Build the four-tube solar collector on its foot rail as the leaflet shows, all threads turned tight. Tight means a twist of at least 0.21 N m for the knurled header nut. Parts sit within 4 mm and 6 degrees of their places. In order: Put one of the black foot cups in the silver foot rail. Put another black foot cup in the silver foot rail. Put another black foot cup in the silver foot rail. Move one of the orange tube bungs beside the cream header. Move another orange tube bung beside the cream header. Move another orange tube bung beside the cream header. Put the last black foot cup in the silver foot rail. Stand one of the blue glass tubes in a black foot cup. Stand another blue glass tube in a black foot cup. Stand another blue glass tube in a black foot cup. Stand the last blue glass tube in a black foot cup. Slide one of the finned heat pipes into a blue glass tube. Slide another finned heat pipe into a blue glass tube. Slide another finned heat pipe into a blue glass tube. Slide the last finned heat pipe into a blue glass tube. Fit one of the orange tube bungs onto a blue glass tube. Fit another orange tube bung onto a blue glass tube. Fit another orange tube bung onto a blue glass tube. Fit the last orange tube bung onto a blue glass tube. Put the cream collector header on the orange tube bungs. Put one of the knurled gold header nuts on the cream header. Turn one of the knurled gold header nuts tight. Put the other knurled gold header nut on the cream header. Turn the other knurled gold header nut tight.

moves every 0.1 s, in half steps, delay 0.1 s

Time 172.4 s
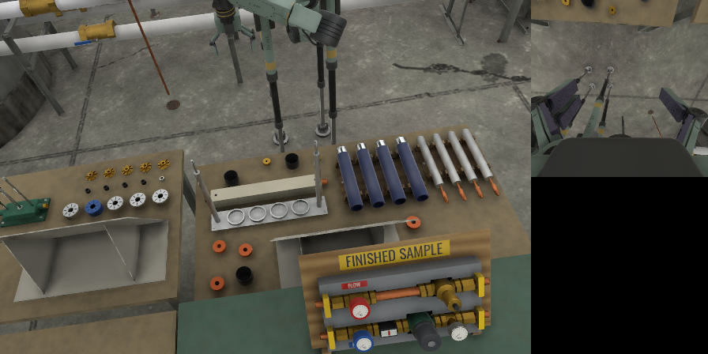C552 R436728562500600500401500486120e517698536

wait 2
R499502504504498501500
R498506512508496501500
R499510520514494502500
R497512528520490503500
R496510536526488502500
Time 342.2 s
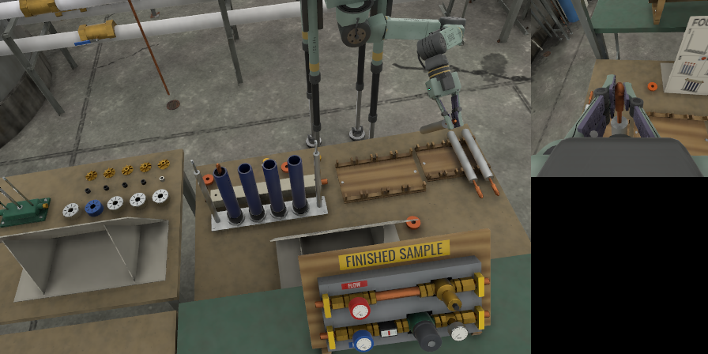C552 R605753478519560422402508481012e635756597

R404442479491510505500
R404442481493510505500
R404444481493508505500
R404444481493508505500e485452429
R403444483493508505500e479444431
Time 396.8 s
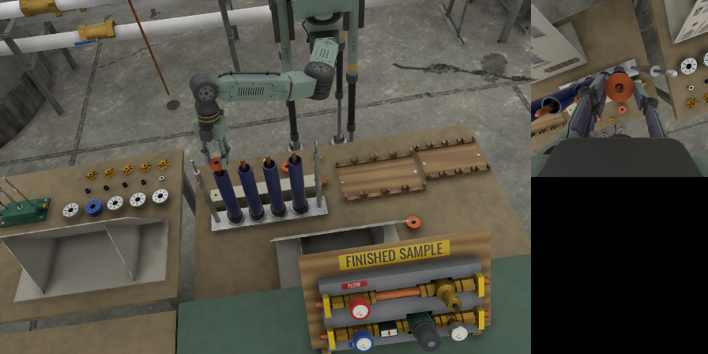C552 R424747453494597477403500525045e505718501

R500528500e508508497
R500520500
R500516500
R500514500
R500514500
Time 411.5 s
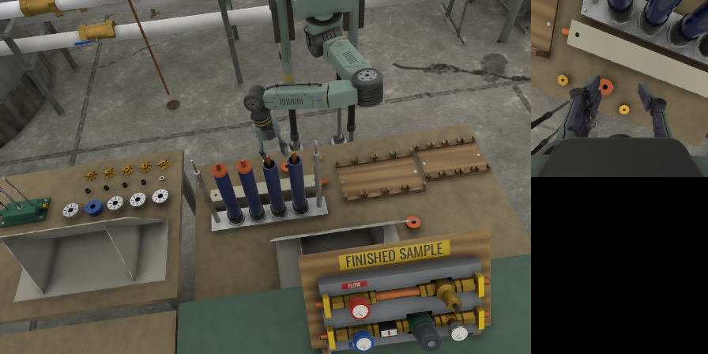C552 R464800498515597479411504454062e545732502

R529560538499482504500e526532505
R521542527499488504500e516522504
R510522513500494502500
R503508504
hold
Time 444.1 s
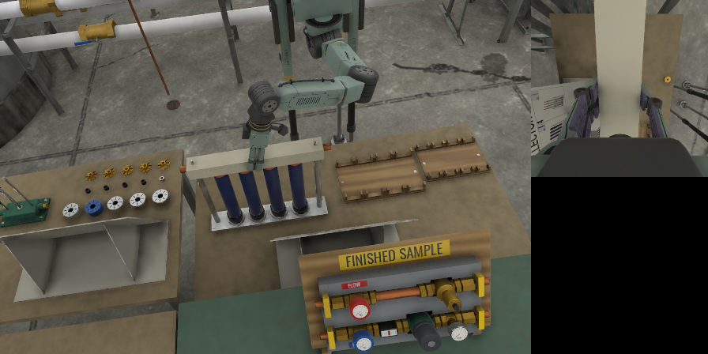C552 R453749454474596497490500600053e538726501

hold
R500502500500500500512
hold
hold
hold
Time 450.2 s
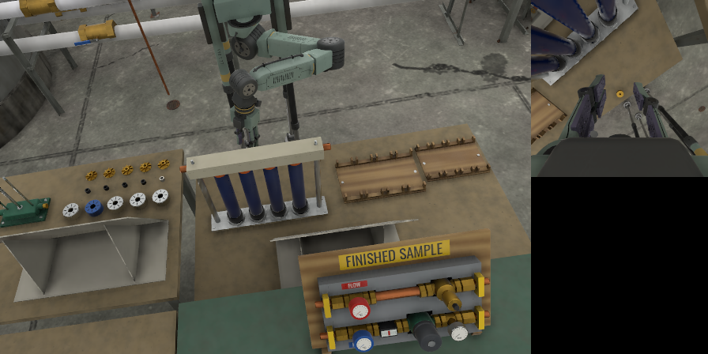C552 R444773492488599491413493550046e519732550

R588564536507462495500e541524574
R588566536506462497500e537530575
R588566534506462497500e534526579
R586564533506464497500
R586564535507462495500
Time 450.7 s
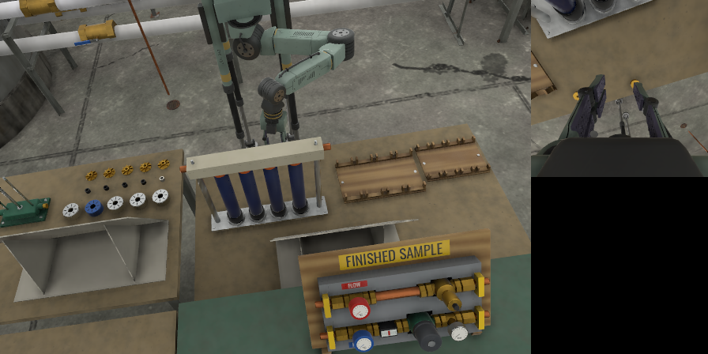C552 R467790501493600494402494517046e530739570

R588562536505462495500
R588564534505462495500
R588564534506462497500
R582562533506464497500e506520561
R578558532504466497500e503514557
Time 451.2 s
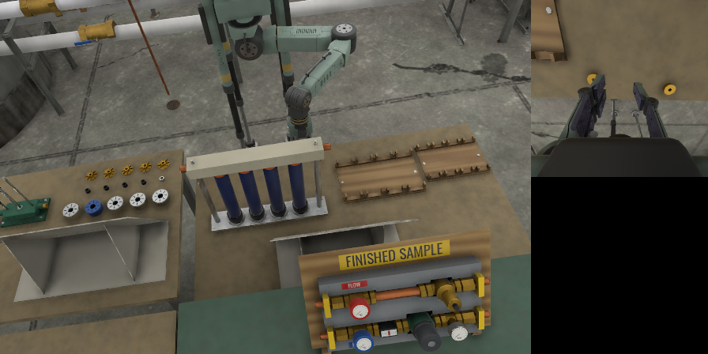C552 R490807511497600497402497482046e535747590

R561546526504474497500e502510545
R544532518503480496500
R525516509
R510506503
hold
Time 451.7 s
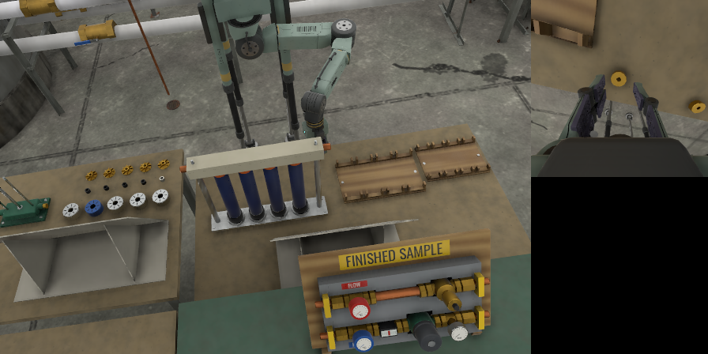C552 R502816516500600499406500465046e535750600

hold
hold
R500526500
R500552498
R500558498
R500542500500498500500
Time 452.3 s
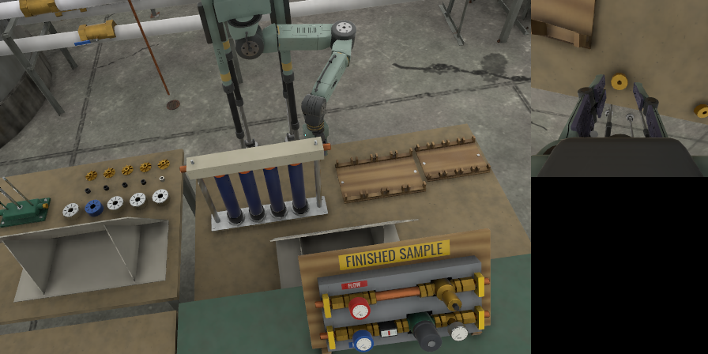C552 R502822516500600500406500465046e535754600

R500524502
R500508500500500500500
hold
R500500500500500500474
hold
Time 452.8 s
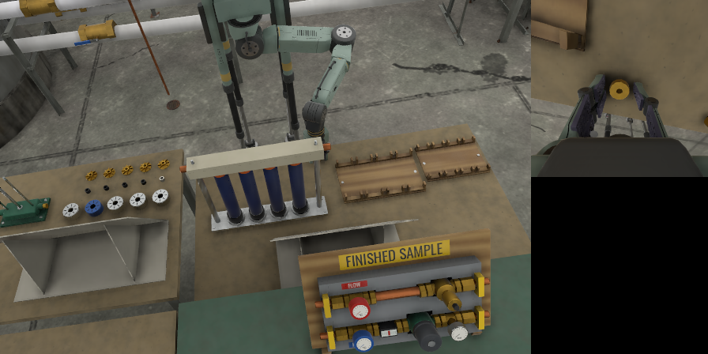C552 R502828515500600500406500465046e535757600

hold
hold
hold
hold
hold
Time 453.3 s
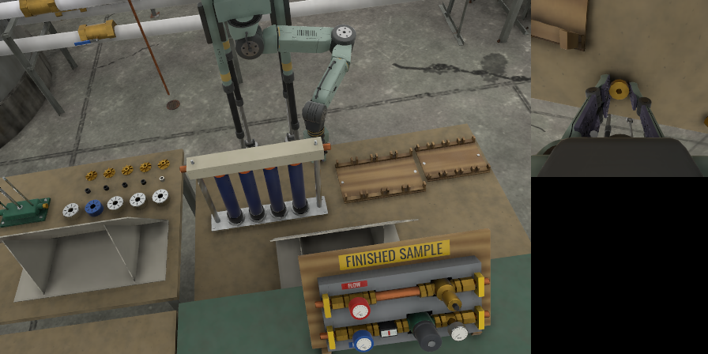C552 R502828515500600500407500464030e535757600

hold
hold
hold
R500464498500498500500e503478496
R501426496500494500500e504460497
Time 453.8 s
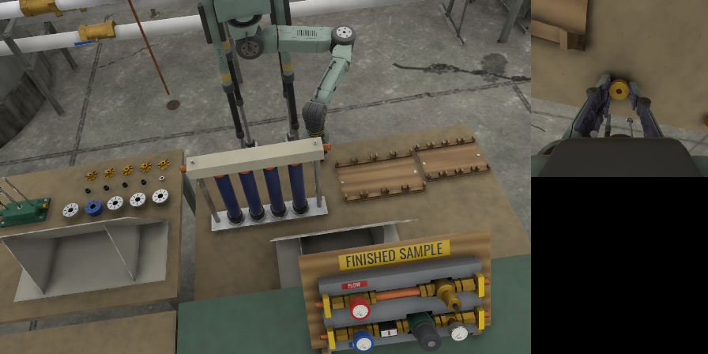C552 R502828515500600500407500464029e535757600

R501402490502484498500e504446484
R502398482502474498500e503444478
R503402474502468498500
R505408474503462496500
R504412472503460496500
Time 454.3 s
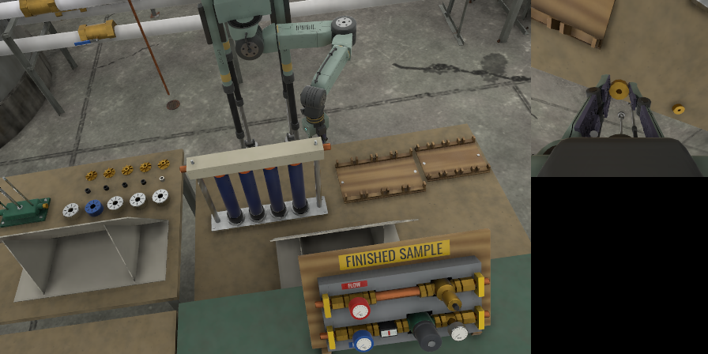C552 R503804512501600501414501449029e535744596

R504410470503460496500e493444463
R504410468502460498500e489440460
R504412468500462498500e488446466
R503412464498462498500e485448464
R501408462498460498500e481444461
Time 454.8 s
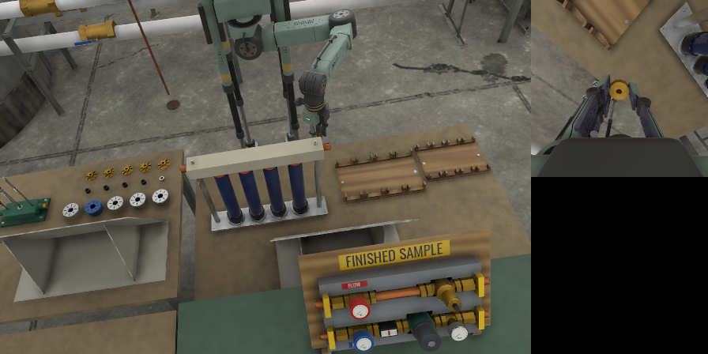C552 R504781504503600504438505422029e533730586

R499408460498460498500e477442459
R499408458498460498500e475444458
R500410456498462498500e473450458
R500414454498462498500e467448455
R499420447496462499500e466454453
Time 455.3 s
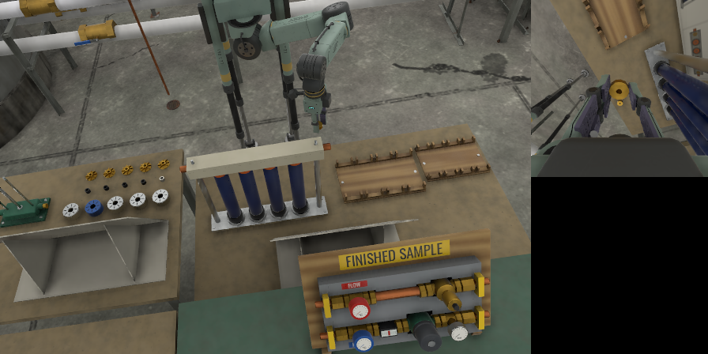C552 R504757493503600504469504405029e527716575

R497424443496460499500e462456451
R498432437496460499500e457462444
R499442433496462499500e453470439
R500448425496460501500e448476433
R500454425496462501500e445480430
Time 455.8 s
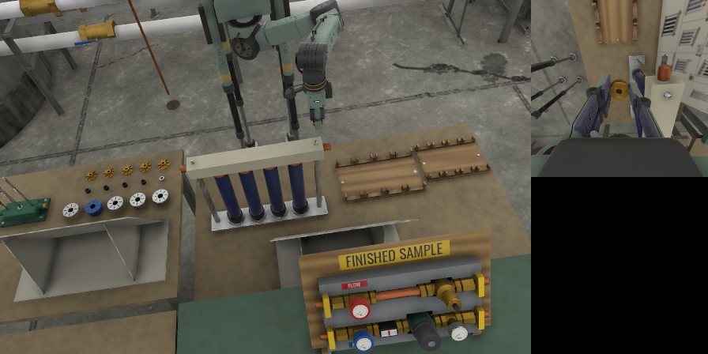C552 R504738478502600502505502400029e516705561

R499462429496464501500e444486432
R500470439496470499500
R501486460498480500500
R501500478498488500500
R501506490
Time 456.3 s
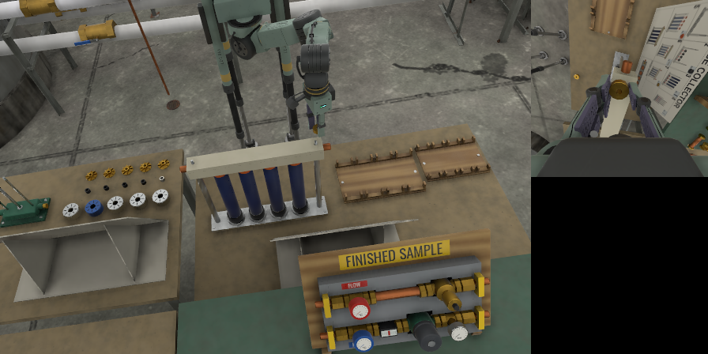C552 R503729462500600501533501406029e503702545

R501502494
R500500498
hold
hold
R498502500
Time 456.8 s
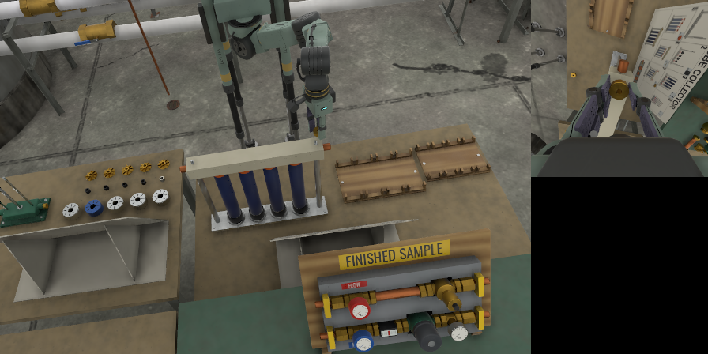C552 R504729460500600500535500406029e502703544

R496506497
R494510497
R494510497
R494510497
R494510497502500500500
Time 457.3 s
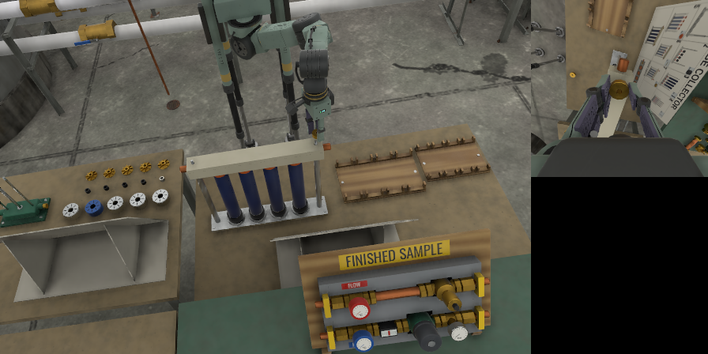C552 R502731460500600500535500406029e503704544

R494510497
R494510497
R494510497500500498500
R496508499
R498510500
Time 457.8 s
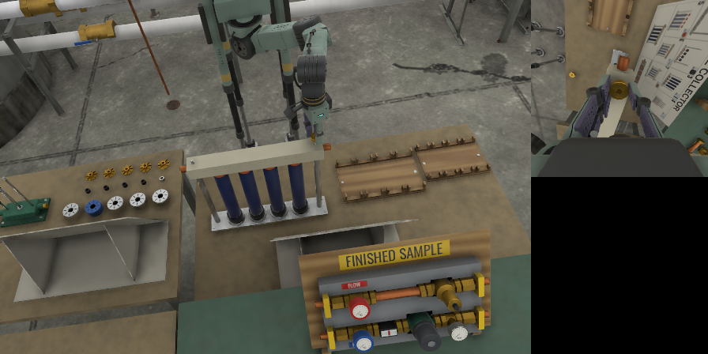C552 R501734459500600501535501406029e503705543

R500512500
R502512500
R500500500
hold
hold
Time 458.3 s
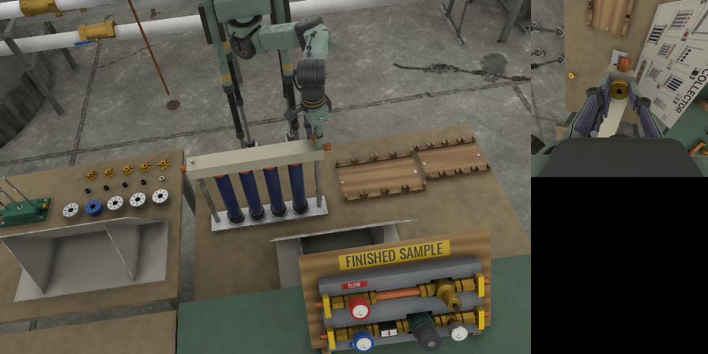C552 R501736459500600501535501406029e504706543

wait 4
R502500498
R502504498
R500506500
R500508500
hold
R500502498
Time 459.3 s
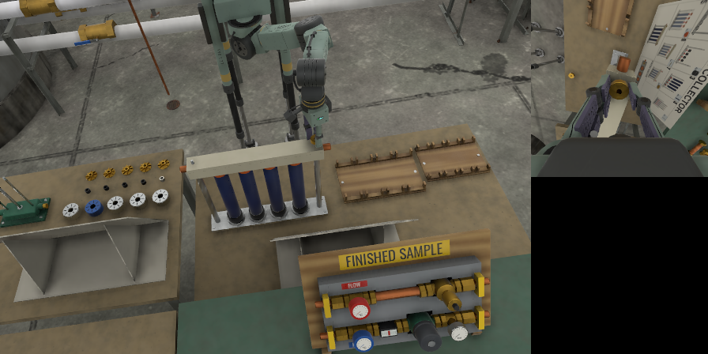C552 R501737459500600501535501406029e504706543

R500504498
R500506498
R500506498
R500504498
hold
R500504498
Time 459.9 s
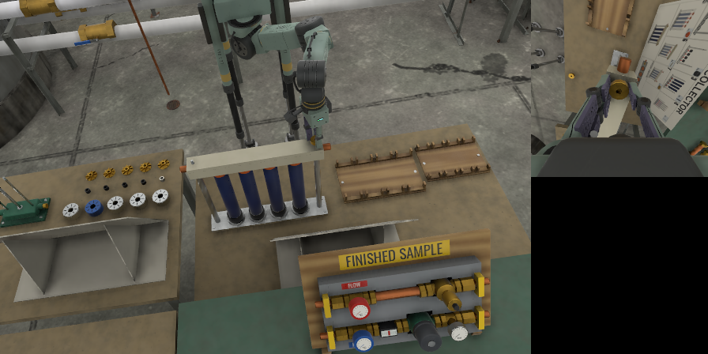C552 R501738459500600501535501406029e505707543

hold
R500506498
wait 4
R502506498
hold
R501506496
hold
R499506496
hold
R498506498
R498506500
hold
hold
R500506502
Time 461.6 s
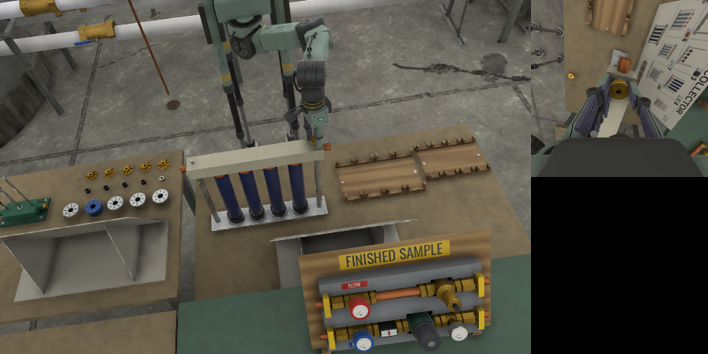C552 R501738459500600501535501406029e505707543

hold
R502506502
R502506500
R504504501
hold
R504506499
R504506497
hold
R505506495
R505506493
R503508492
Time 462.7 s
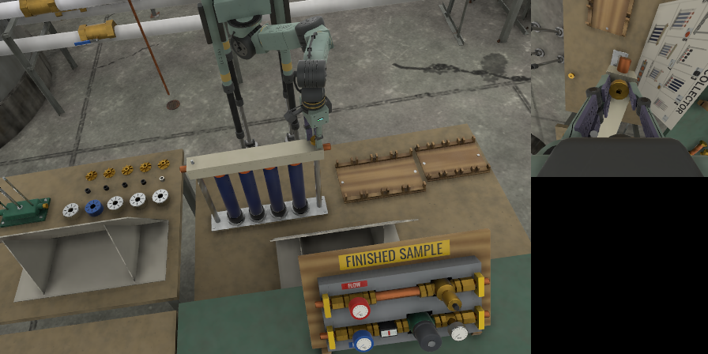C552 R501738459500600501535501406029e505707543

R503508494
R500508498498498500500
R500508500
R498508502
R497506504
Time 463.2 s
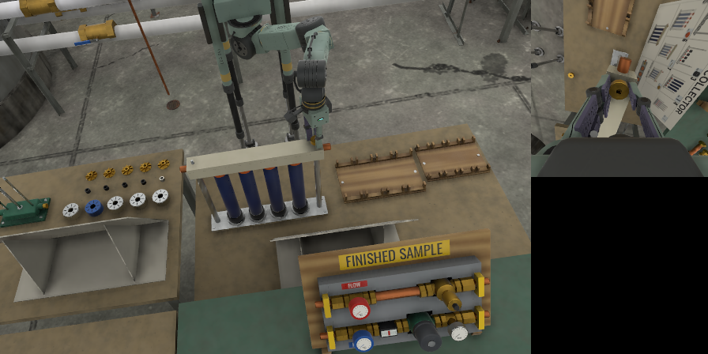C552 R501738459500600501536501407029e505707543

hold
hold
R498506502502502500500
R498504500
R497504504
